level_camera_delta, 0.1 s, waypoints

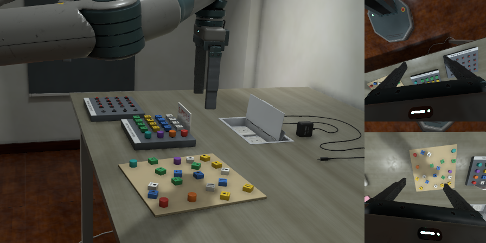R 67 280 1074, 0 100 0, -16 0 99, 128. L -344 267 1459, 0 100 0, -16 0 99, 128. Base. Camera 534, 2 31 95, 100 -5 0

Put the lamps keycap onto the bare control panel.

hold
